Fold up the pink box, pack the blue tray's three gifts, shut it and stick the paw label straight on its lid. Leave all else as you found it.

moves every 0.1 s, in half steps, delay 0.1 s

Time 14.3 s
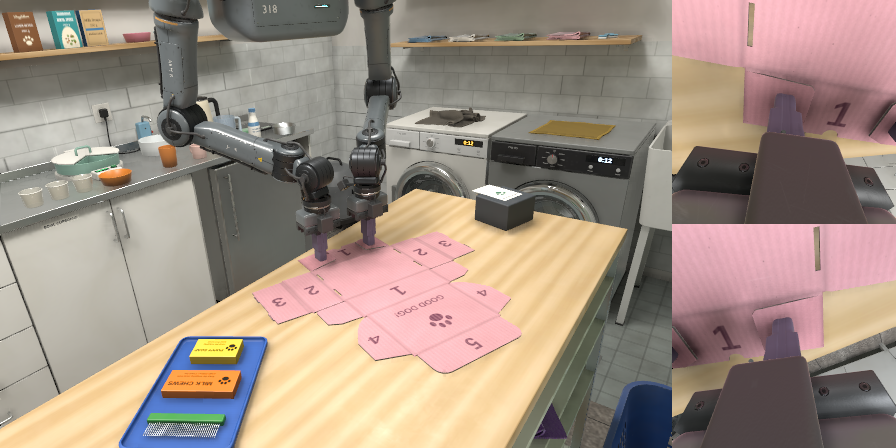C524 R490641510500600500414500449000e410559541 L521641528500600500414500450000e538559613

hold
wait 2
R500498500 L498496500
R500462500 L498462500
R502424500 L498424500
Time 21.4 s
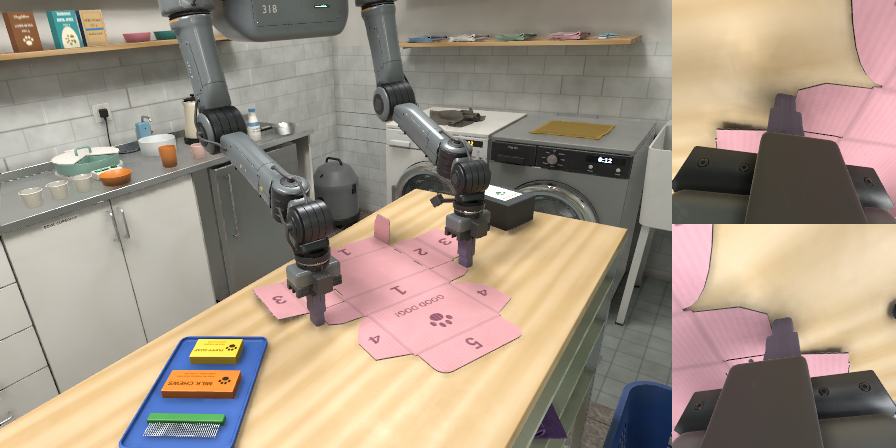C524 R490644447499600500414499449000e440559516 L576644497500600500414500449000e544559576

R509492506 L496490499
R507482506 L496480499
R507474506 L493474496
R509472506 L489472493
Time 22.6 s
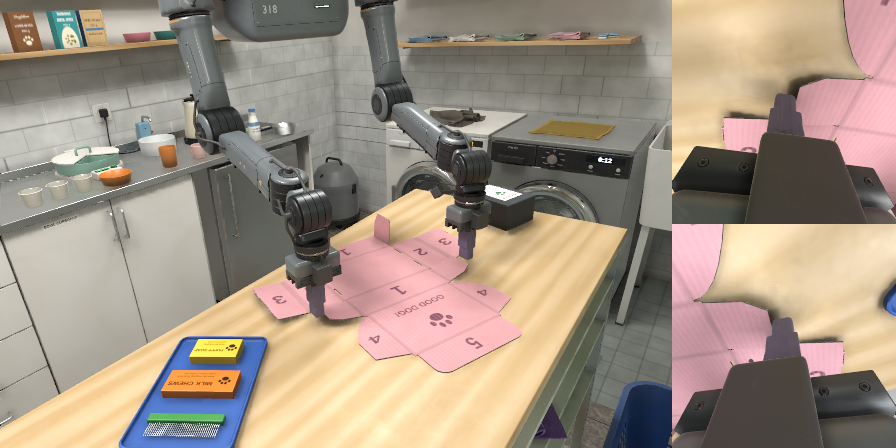C524 R490641447500600500414500449000e439560517 L576642498500600500414500450000e543560577

R513508507 L488508491
R513486507 L488486491
R513472507 L487472493
R518464510 L482466490
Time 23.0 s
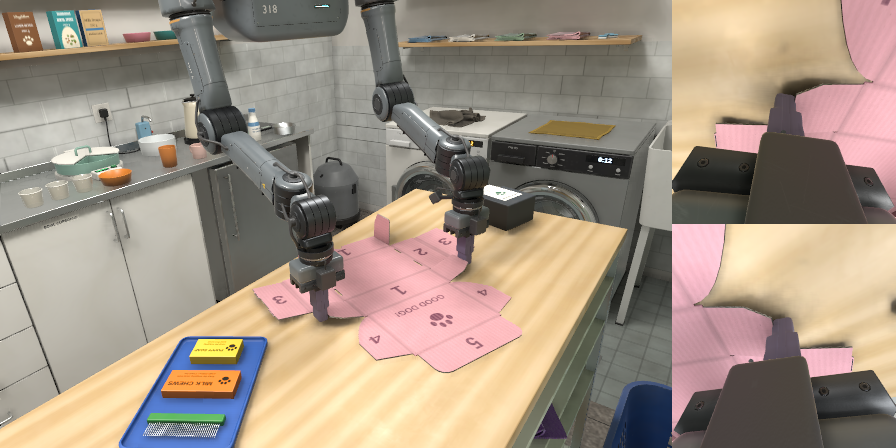C524 R492639448499600500414499449000e439560517 L574639496500600500414501449000e543560577

R523464514 L476464488
R530466519 L467464482
R537468525 L460468478
R552476533 L446476469
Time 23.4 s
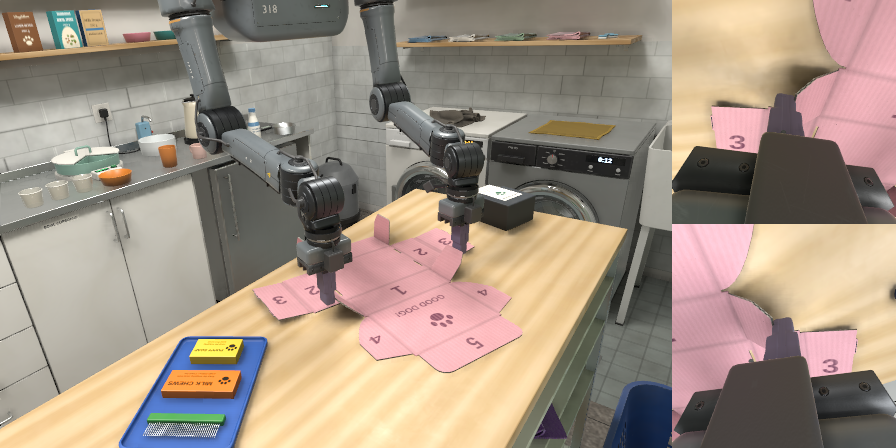C524 R498632451499600500414499449000e439560518 L569632493501600500414501449000e540560577

R561486539 L434486464
R561496537 L438498465
R556510534 L444510466
R548526530 L449526472
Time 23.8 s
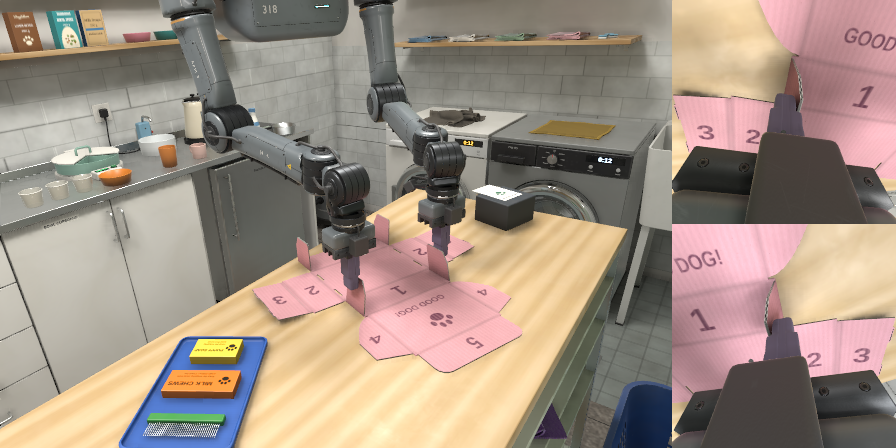C524 R510631459500600500414500449000e444559518 L556631486500600500414501449000e538559573

R542538524 L456536475
R529542517 L471542483
R520542513 L482542490
R511530507 L489530493
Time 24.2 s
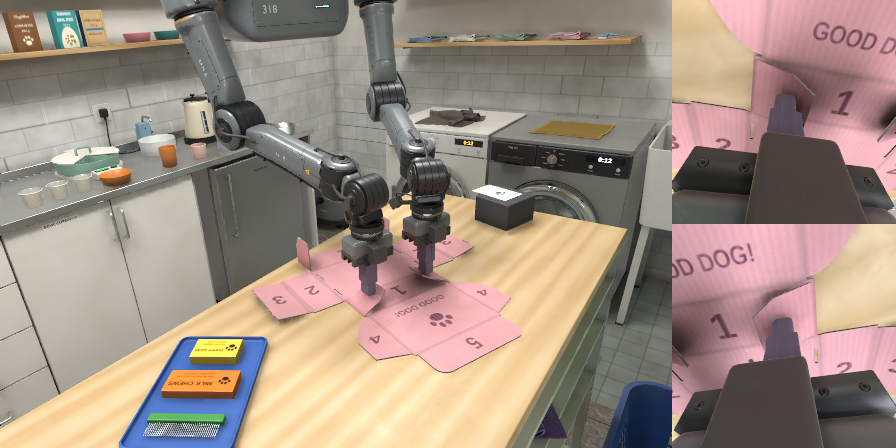C524 R518641463499600500414500449000e451557517 L549641482500600500414500450000e537558567

R505516503 L494516499
hold
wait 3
L500504500
R500500502 L500496500
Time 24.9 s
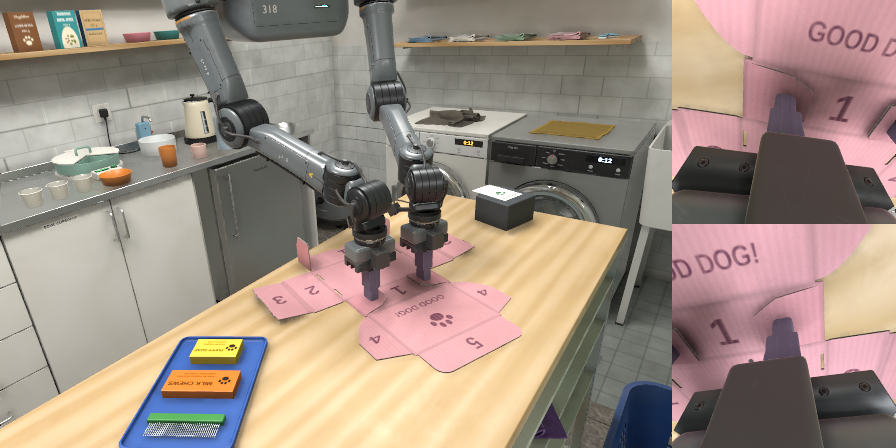C524 R518641463500600500414500449000e452557517 L548641481500600500414500449000e537557566

R501460502 L498458500
R501420502500500500540 L498416501
R501416506500500500540 L502412509
R499434512500498500540 L506430520
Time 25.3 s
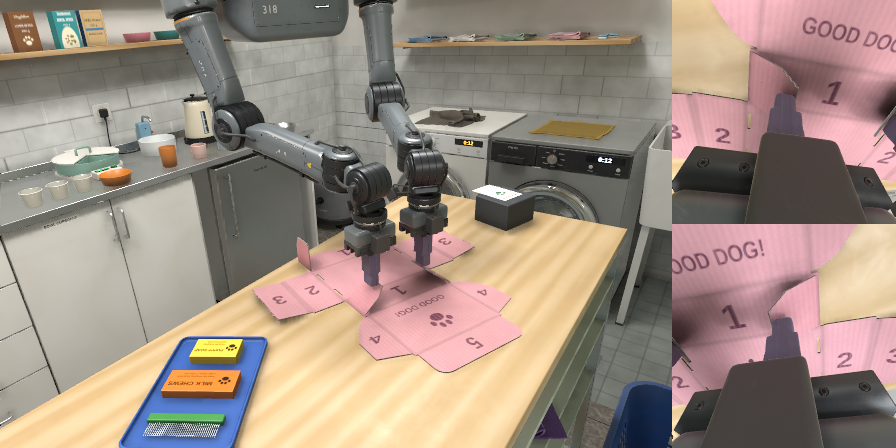C524 R518628464500600500414500449000e448558518 L548628482500600500414500450000e536559571

R498460516500484500540 L514456546
R498482518500470500540 L518476572
R497496520502464500540 L513490595
R496500524502462500540 L498494606
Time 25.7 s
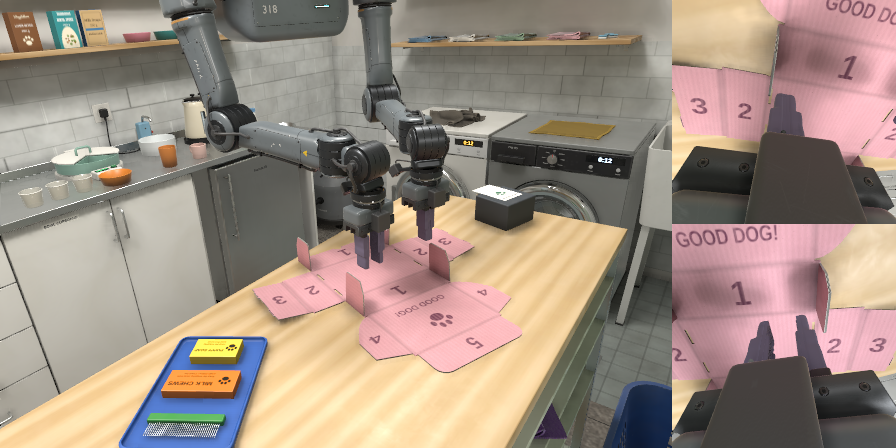C524 R518623468500600500425500434042e444559519 L551621496500600500414500449000e534561585

R496502526500462500540 L475498605
R496502528500462500538 L454500600
R496502526500464500500 L441500593
R496504526500464500500 L440500591
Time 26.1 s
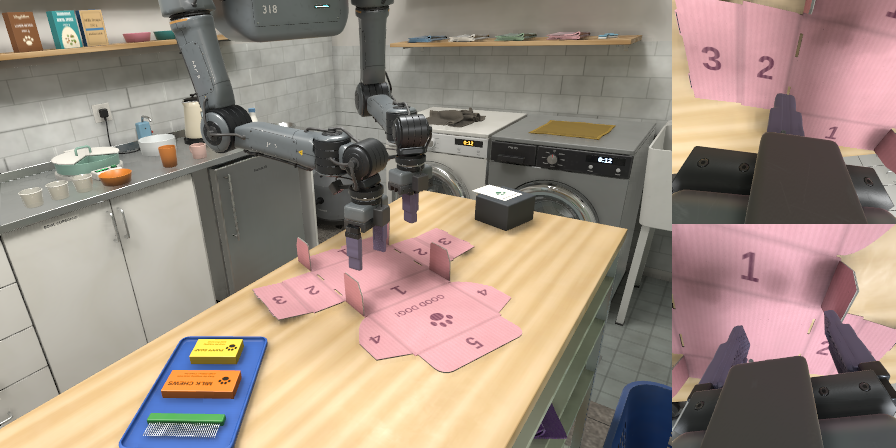C524 R517623474500600500447500415094e441560522 L542620518500600500414500450000e531560608

R496504528500462500500 L440500591
R498504528500462500500 L437500592
R498506526500464500500 L441504587
R498506524500464500500 L449508576
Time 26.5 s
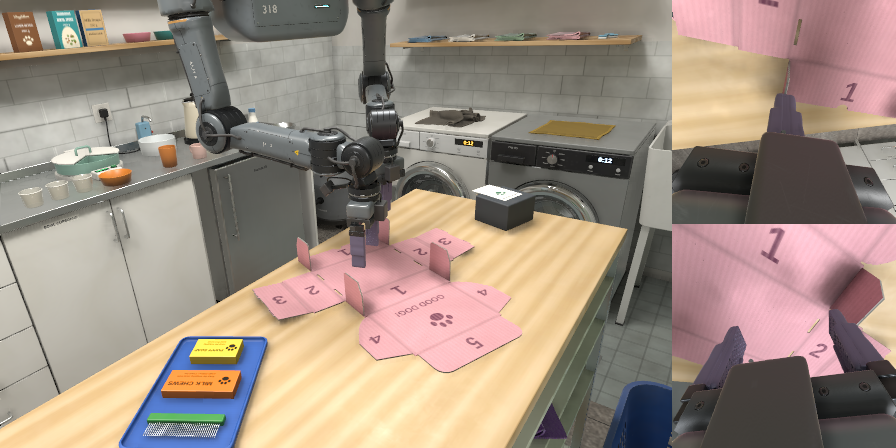C524 R516624480500600500473500404094e438561524 L529620538500600500414500450000e537554627

R497506522500464500500 L465522551
R497508522502464500500 L481534528
R497512520502464500500 L491538512
R499514522500462500500 L497532503
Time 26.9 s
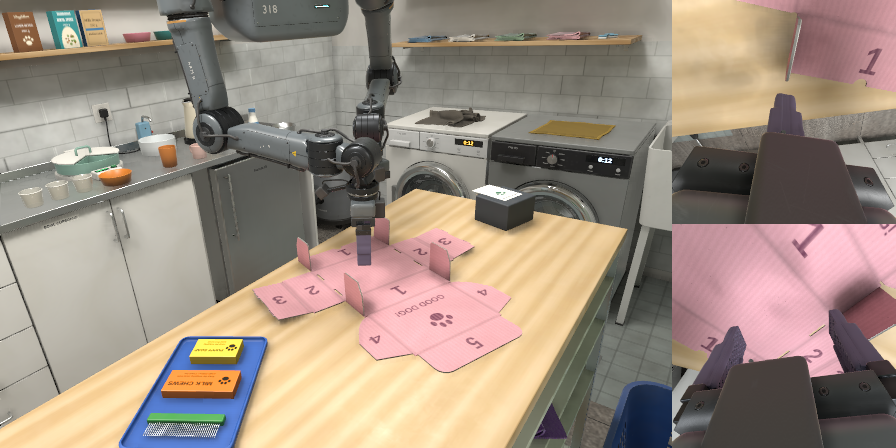C524 R516626485500600500501500400094e436561525 L524627546500600500414500450000e541551632

R498520524500462500500 L498520500
R498524524500464500500
R500530525500464498500
R501534523500464498500
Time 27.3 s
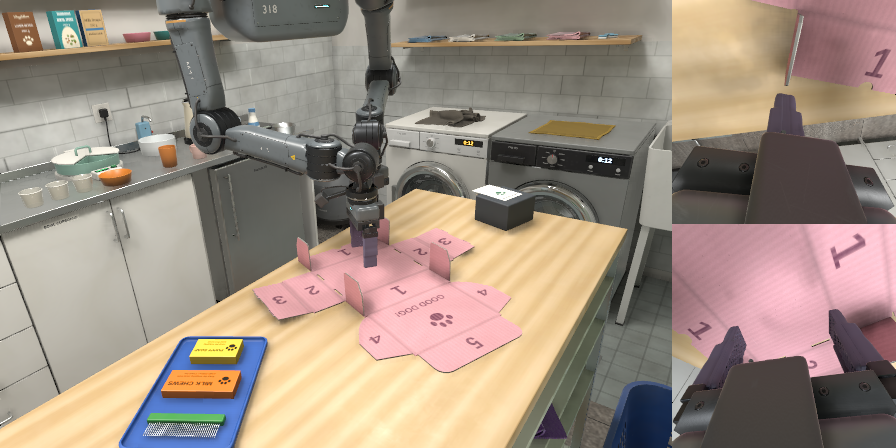C524 R516631490500600500529500404094e434561524 L524629546500600500414500450000e541551632

R502536519500464500500
R502536517500466500500
R502522511502478500500
hold
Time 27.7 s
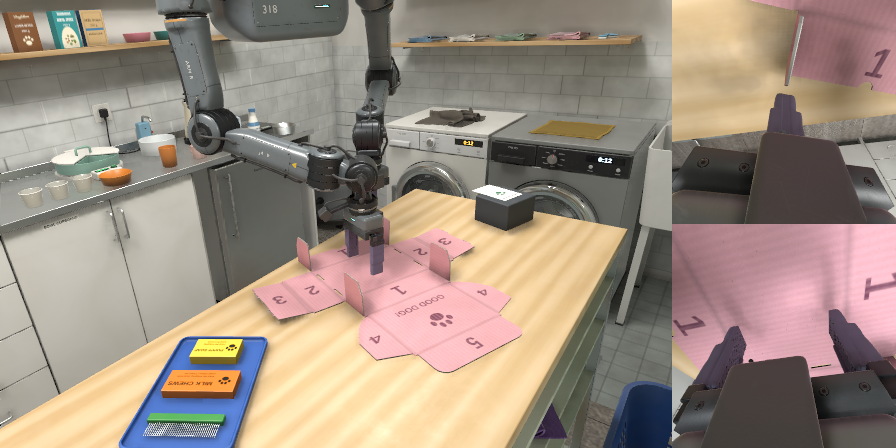C524 R516638494500600500550500414094e434561522 L524629546500600500414500450000e541551632

hold
R500500500
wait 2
R500514500e500500502
R500526500e502500499
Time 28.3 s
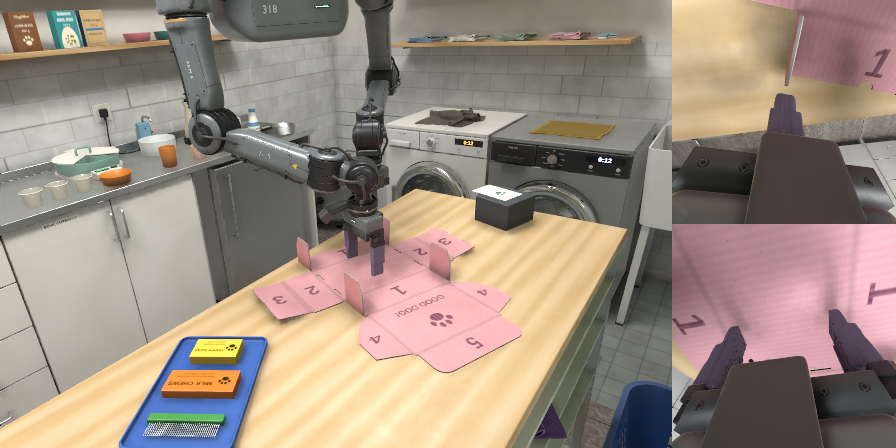C524 R516639494500600500551500414094e434561522 L524629546500600500414500450000e541551632

R500526500e503498495
R500520498 L502500499
R500514500 L506506491
R498514501500498500500 L510508484
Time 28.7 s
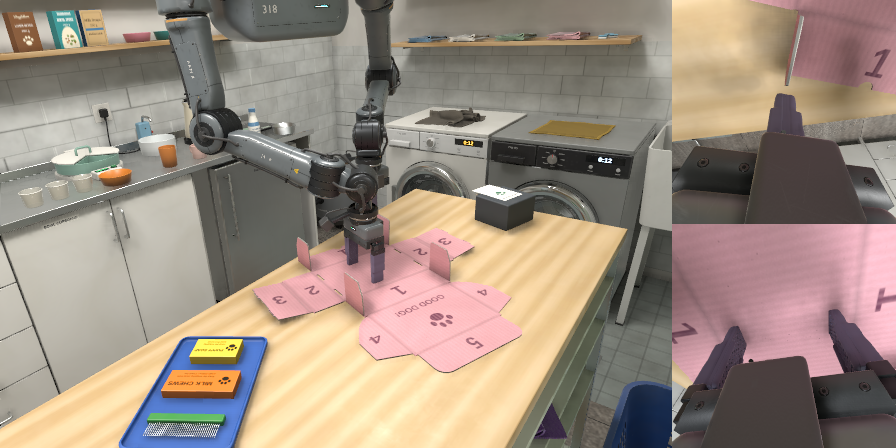C524 R516643493500600500551500414093e435560521 L524629546500600500414500450000e540552631

R498514501 L512498482
L512488482
L517482473
L520478468
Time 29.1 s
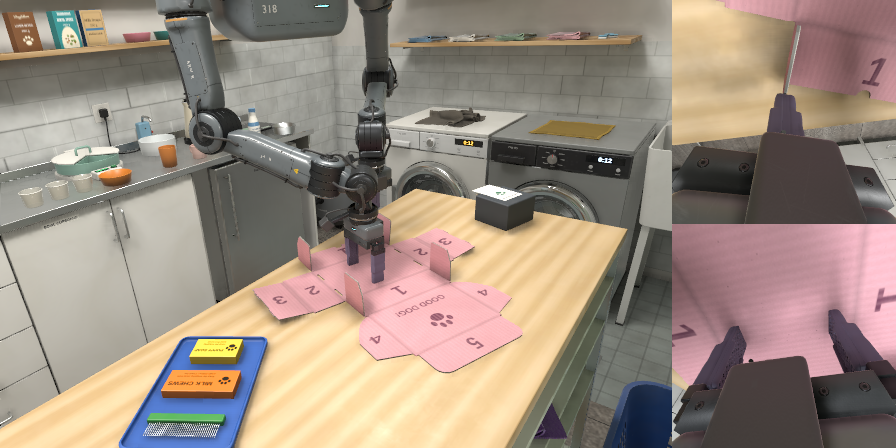C524 R516643493500600500550500414094e435560521 L526628542500600501414500450000e537553629

R497514503 L523478462
L526482459
L527486455
L529492455
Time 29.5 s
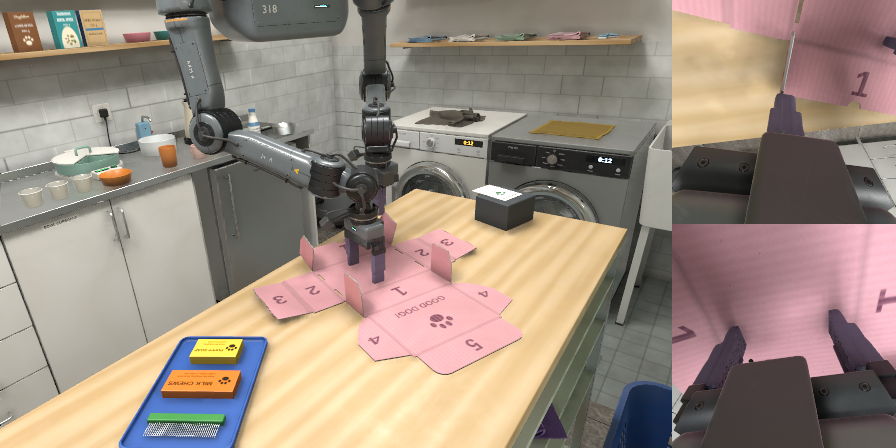C524 R517643493500600500550500414094e435560521 L530624535500600501414500450000e534556623

L528500457
L526506459
L526512461
L523516462
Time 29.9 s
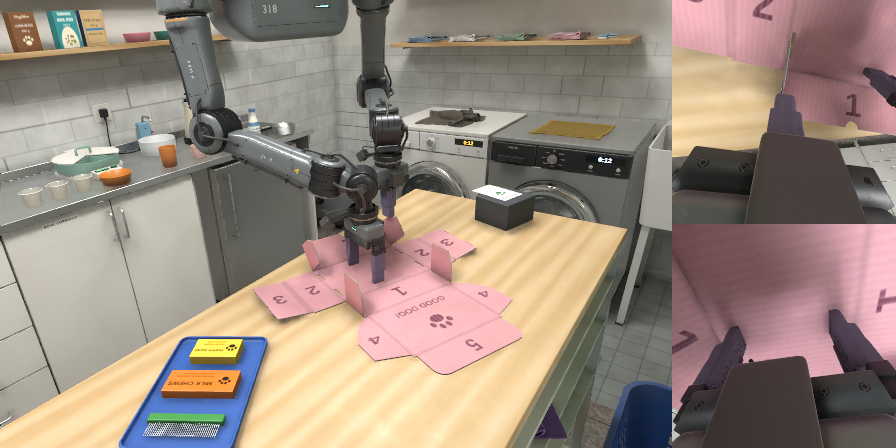C524 R517643493500600500550500414094e435560521 L535623526500600500414500449000e532558615

L522518468
L517522473
L512524482
L506522491
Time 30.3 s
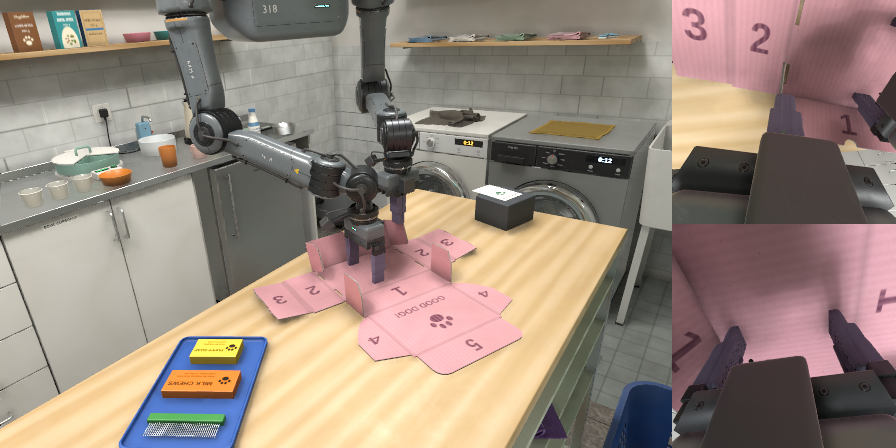C524 R517643493500600500550500414094e435560521 L540624518500600500414500450000e532560607

L494510515
L481500537
L471496553
L468498556
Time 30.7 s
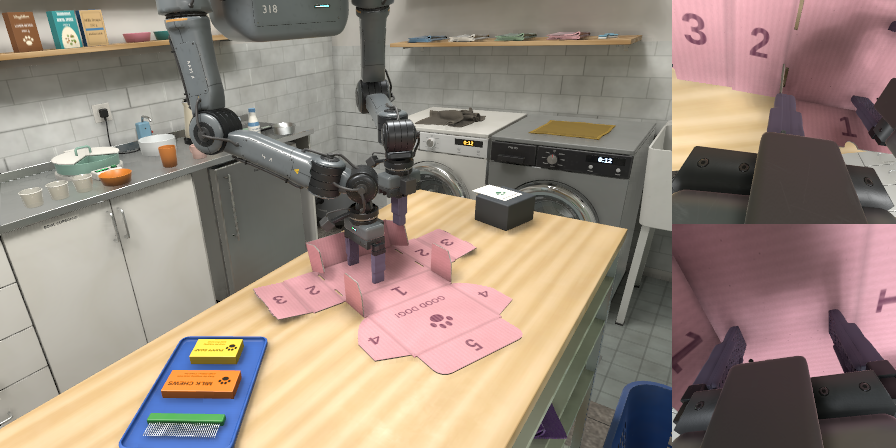C524 R517643493500600500550500414094e435561521 L538623522500600499414500449000e532559613

L468504558
L472506549
L490484518e485496511
L510460482e472508479
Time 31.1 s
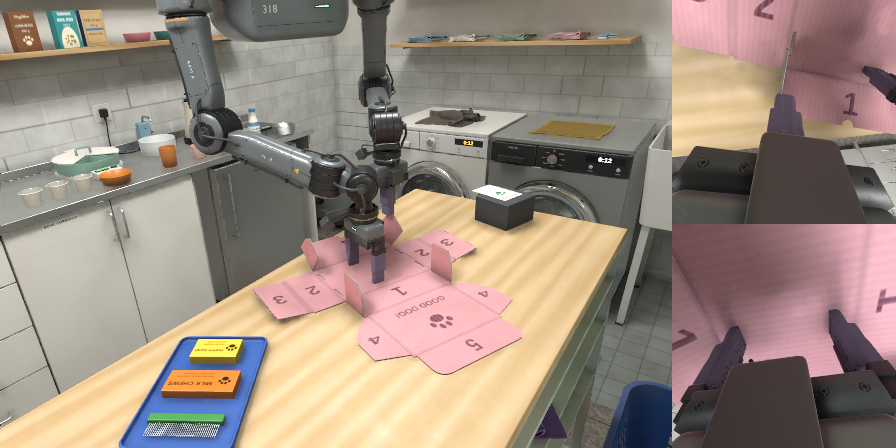C524 R517643493500600500550500414094e435561521 L533621530501600500414501450000e533557620

L530462450e475516449
L541486431
L550500417
L554506410
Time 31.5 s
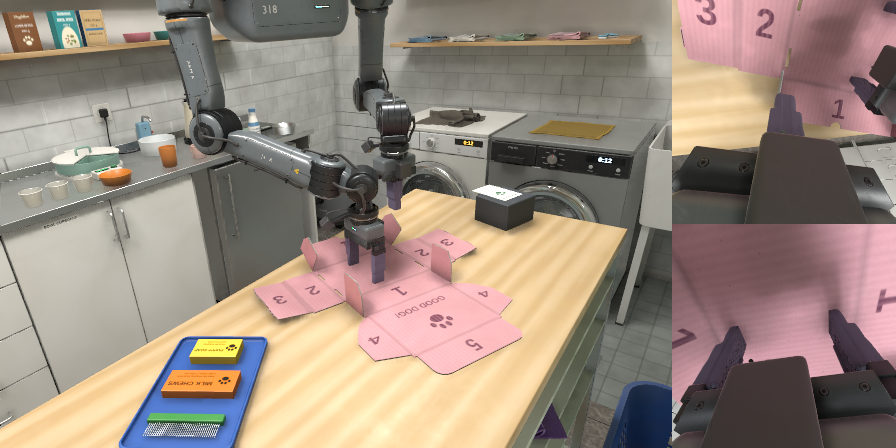C524 R517643493500600500550500414094e435561521 L541616516500600500414500450000e530560605

L554508408
L554508408
L556508408
L556508410
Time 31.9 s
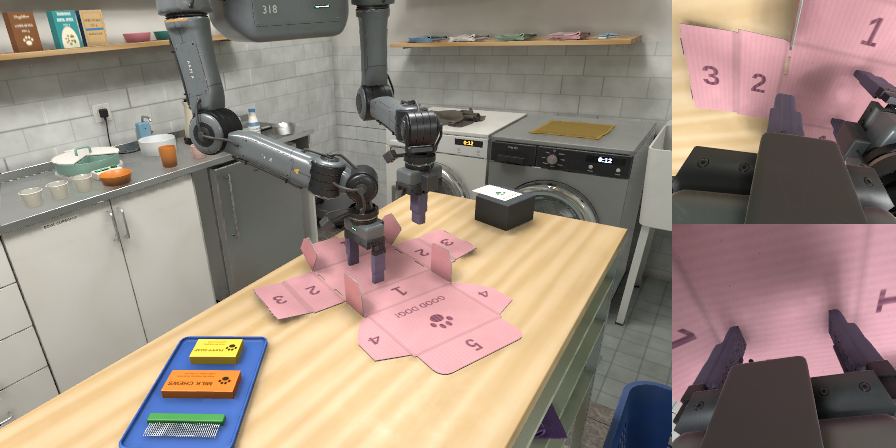C524 R517643493500600500550500414094e435561521 L552617498500600500414500450000e534561583

L553510412
L550516417
L537532437
L523546462
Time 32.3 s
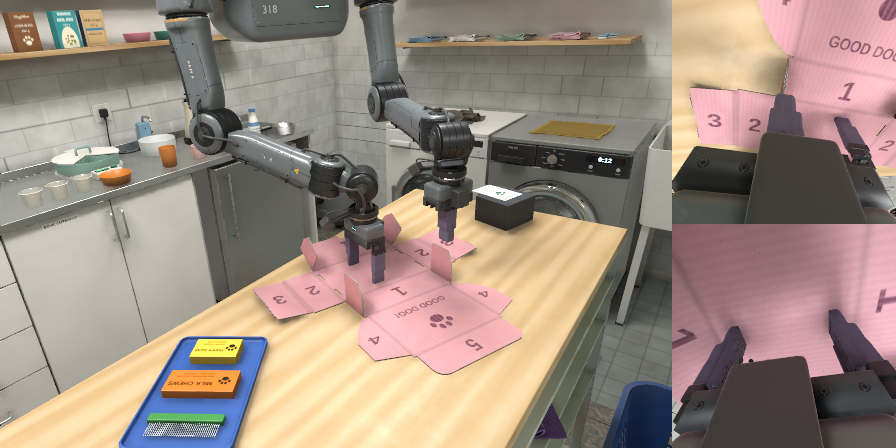C524 R517643493500600500550500414094e435561521 L563620479500600501414500450000e541556564

L510546484
L505534495
L502520500
hold
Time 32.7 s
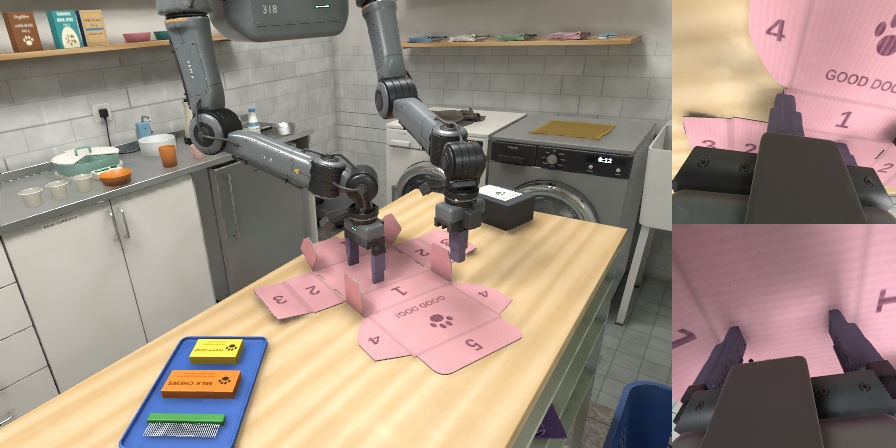C524 R517643493500600500550500414094e435561521 L565629475500600501414500449000e544555560

hold
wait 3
L500500502
L499500504
hold
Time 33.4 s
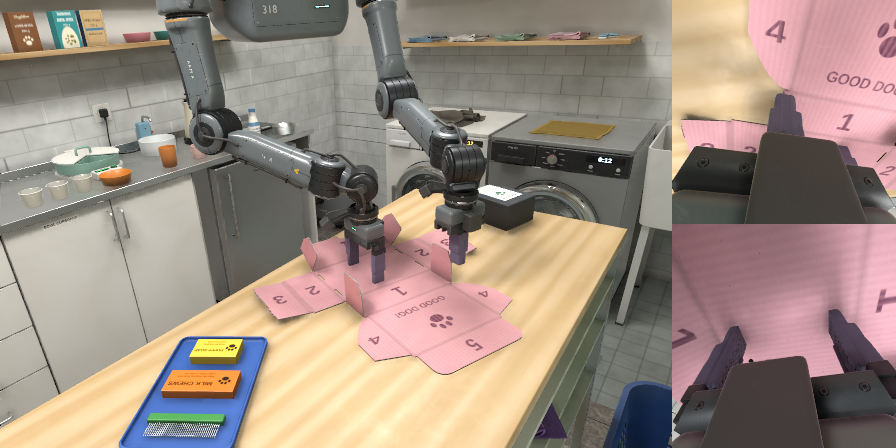C524 R517643493500600500550500414094e435561521 L565629475500600500414500450000e543555561

L501502502
hold
hold
R498514501500500500500 L499500494500502500500
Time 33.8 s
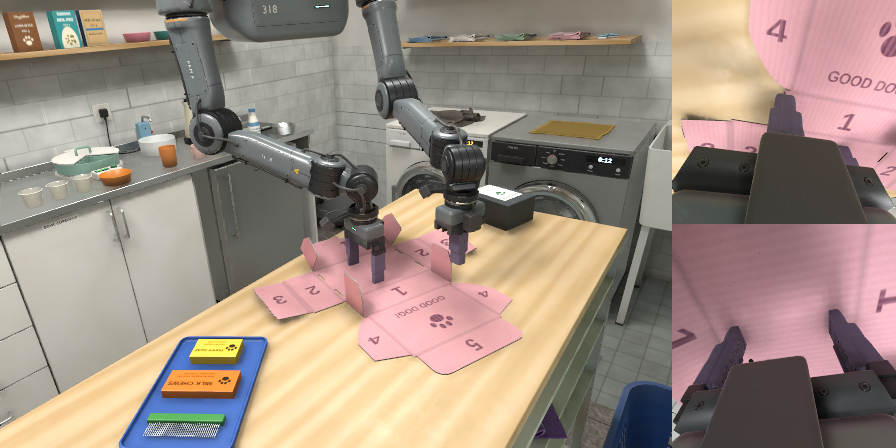C524 R517643493500600500550500414094e435561521 L566629475500600500414500450000e543555561

R500514500500502500500 L500500490
L496504501500502500500
R500514498 L492508517
R500514500 L489500522
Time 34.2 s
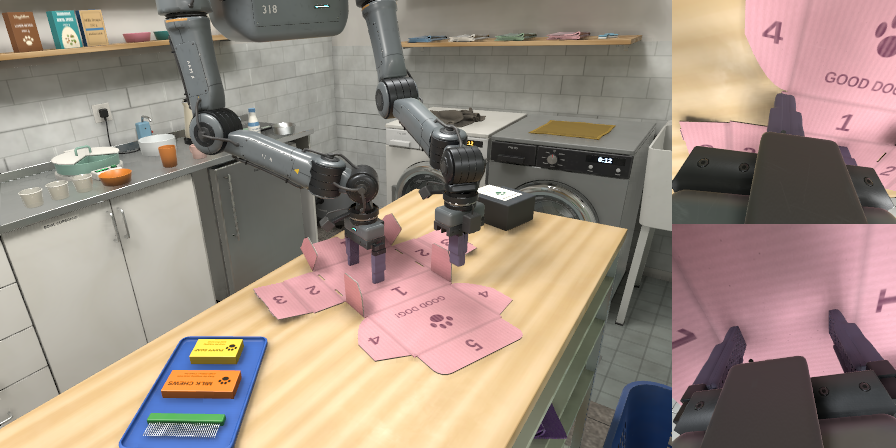C524 R517643493500600500550500413094e436561521 L564630476500600500413500451000e543555561

L491488521
L488484526
L484482533
L481484539
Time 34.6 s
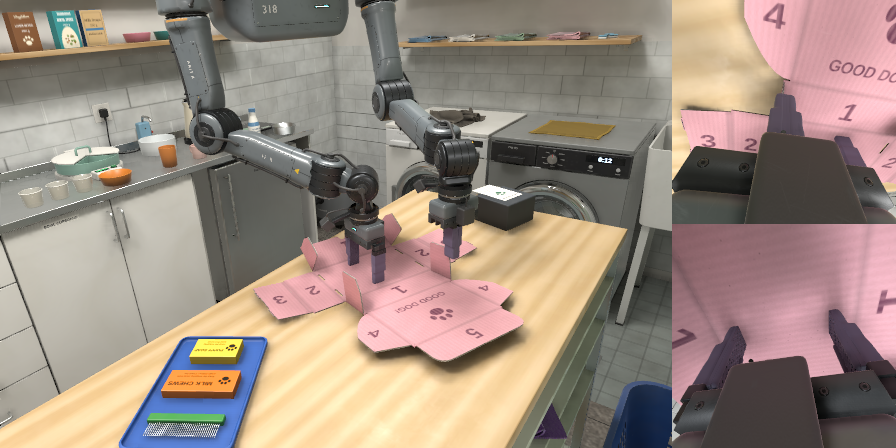C524 R517643493500600500550500413094e435561521 L562626479500600499413500451000e541557567

L477488546502500500500
L476494550497500497500
L476502552491500494500
L476508552484500490500
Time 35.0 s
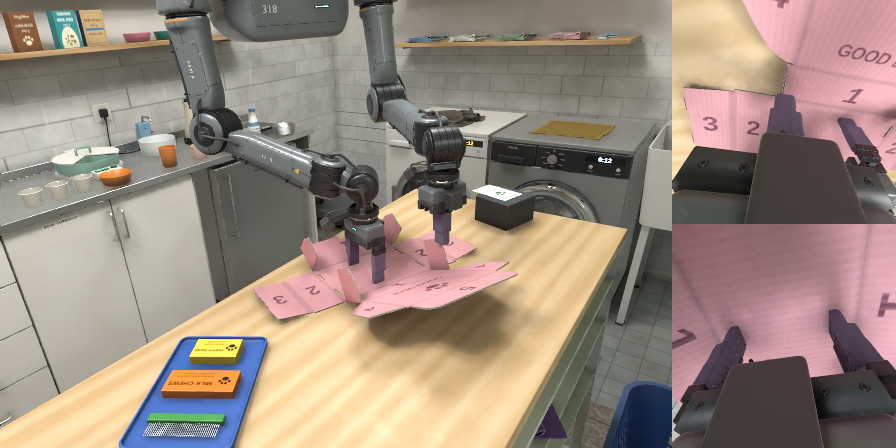C524 R517643493500600500550500413094e435561521 L558621487503600494413500451000e538560579

L476514552478500487500
L474520551477500486500
L475526547475500486500
L478530542475500486500
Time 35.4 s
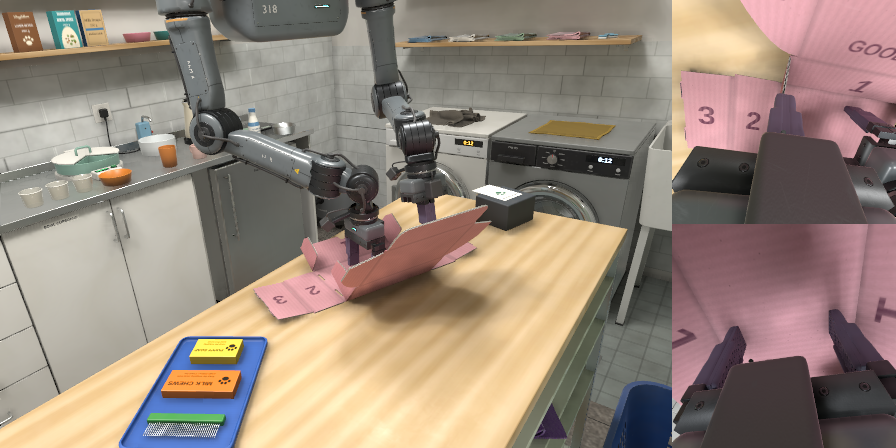C524 R517643493500600500550500413094e435561521 L552622496514596475413500451000e546560600

L481534537477500486500
L487534528483500492500
L496530518491500496500
L501522506495500497500e516494504
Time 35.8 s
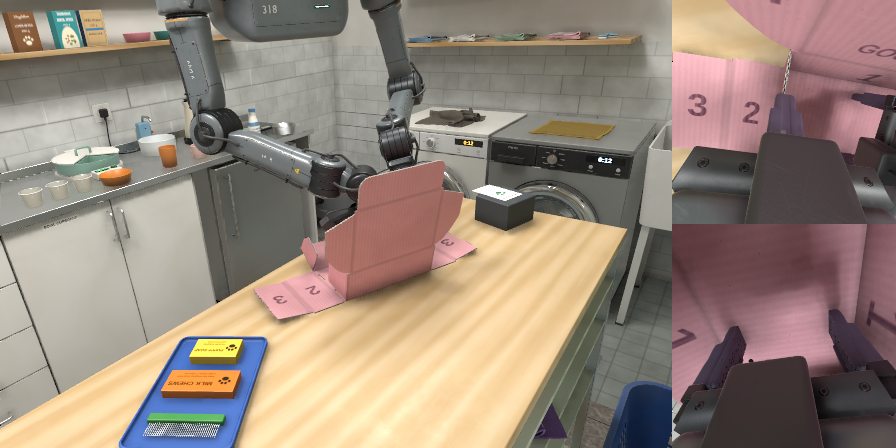C524 R517643493500600500550500413094e436561521 L548627504520591464413500451000e556557609

R498512501 L506516499e511496496
R496492501
R491468504
R489432504500500500500
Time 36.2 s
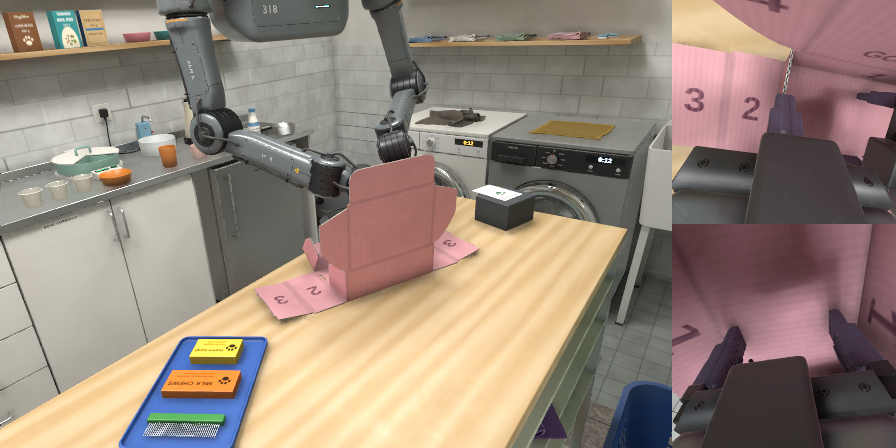C524 R516640493500600500550500413094e434561522 L549627503521591463413500451000e558556609

R487414503
R479420501
R469436501
R448460502
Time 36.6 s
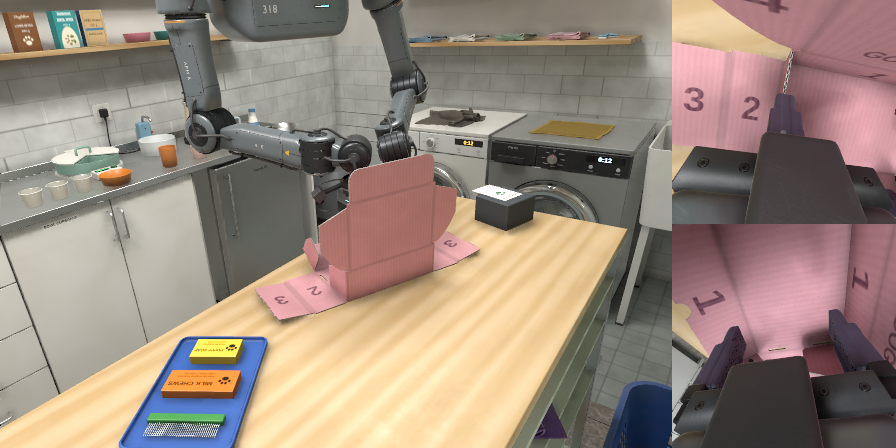C524 R512623494500600500550500413094e429561529 L549627503521591463413500451000e558556609

R428484500
R412500500
R410506499
R428506500
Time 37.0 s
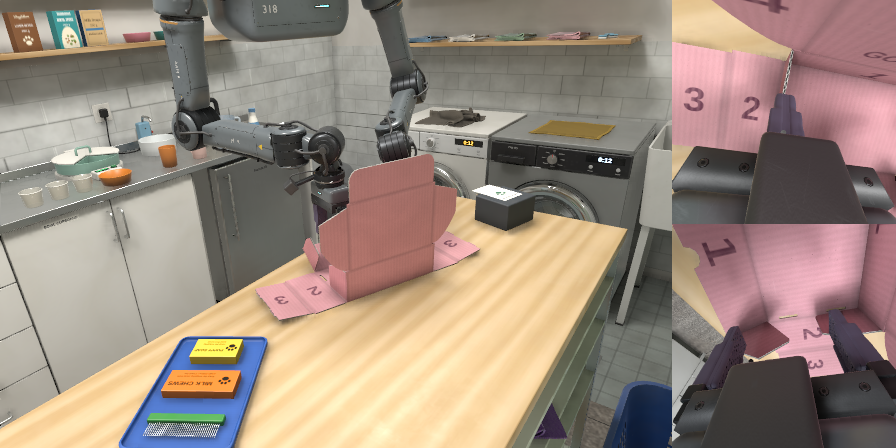C524 R494621494500600500550500413094e417560539 L549627503521591463413500451000e558556609

R451504499
R476502498
hold
hold
